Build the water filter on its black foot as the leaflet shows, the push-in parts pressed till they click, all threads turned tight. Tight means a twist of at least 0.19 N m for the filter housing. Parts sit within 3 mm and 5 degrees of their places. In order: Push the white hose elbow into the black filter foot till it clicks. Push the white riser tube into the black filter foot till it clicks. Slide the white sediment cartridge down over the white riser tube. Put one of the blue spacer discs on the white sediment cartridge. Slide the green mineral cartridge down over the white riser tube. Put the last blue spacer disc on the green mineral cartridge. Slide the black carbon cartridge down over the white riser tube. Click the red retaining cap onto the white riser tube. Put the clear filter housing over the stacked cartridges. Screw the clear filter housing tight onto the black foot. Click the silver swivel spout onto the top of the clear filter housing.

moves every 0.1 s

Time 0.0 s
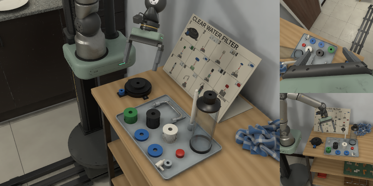C541 R499663478475582448413505550110e453575563

hold
B500496500
B500487500
B500474500
B500461500
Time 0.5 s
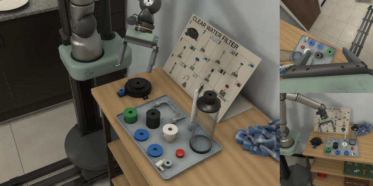C541 R493663475475581448413505550110e448575560

B500451500
B500444501
B500440501
B501439500
B501441500
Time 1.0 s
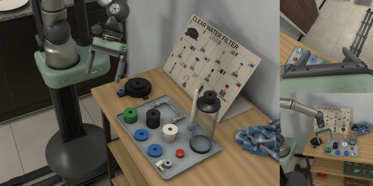C541 R464663459475582448413505550110e421575546

B499446500
B499453501
B501463501
B501474500
B500487500
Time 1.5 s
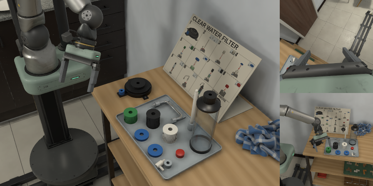C541 R445663450475582448413505549110e400575535

hold
hold
hold
hold
hold
hold
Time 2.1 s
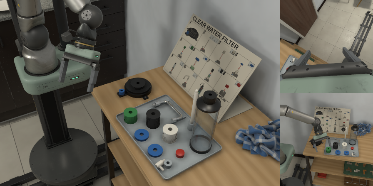C541 R446663450475582448413505549110e400575534

R508504495500500499494
R518509490501500498480
R530516484503501495500
R538519480505502490487
R542521477507503487500
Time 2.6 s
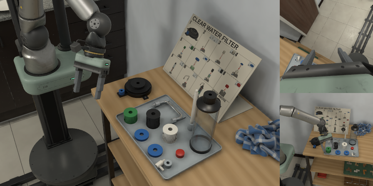C541 R458669443481586452415510551077e409578526

R543520477507503486486
R544520478508503485500
R544520478508503485486
R543521478509504485500
R544522479509504486487
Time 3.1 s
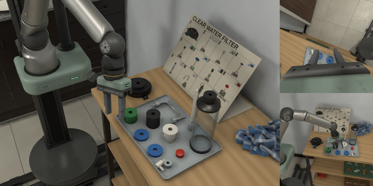C541 R482681431503594467423523560049e421588508

R543523479509504486500
R542525480510504486486
R539529481511504486500
R537532483510503487500
R532534487508503489500
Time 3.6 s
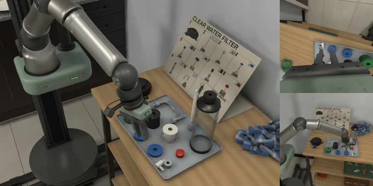C541 R504696420524596484435528570022e429606487

R526533490507502492500
R517526494504501496500
R509518497
R504509500500500499500
R501505499
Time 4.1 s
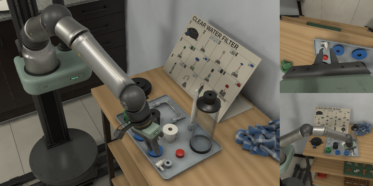C541 R512708417531595490438528574022e433617479

hold
R501500500
R501500500
hold
hold
hold
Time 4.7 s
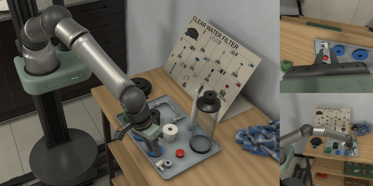C541 R513709417531595490438528574022e433618479

R503509500500499500503
R507519499500499500504
R510525497500499500500
R509525497
R506519498
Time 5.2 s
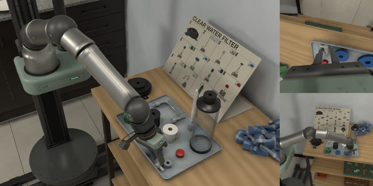C541 R517720416531595491437528573026e437625476

R504512499
hold
hold
R500500500
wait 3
R500500500500500500486
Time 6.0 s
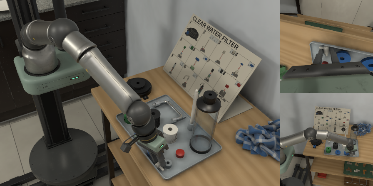C541 R517722416531594490437528573026e438627476

hold
hold
hold
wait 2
R499491501
R497481503
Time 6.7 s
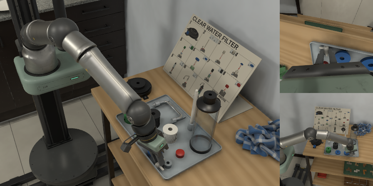C541 R517720416531594490437528573016e437626476

R490477511501502502500
R482479520503504505500
R476481528506507508500
R473485533508510510500
R472488538508511512500
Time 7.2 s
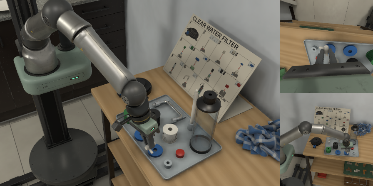C541 R507709428521598495443516581016e434612484

R470490541507512513500
R471492544505513511500
R472493546503513510500e498473533
R474495548500513507500
R477497549498513504500
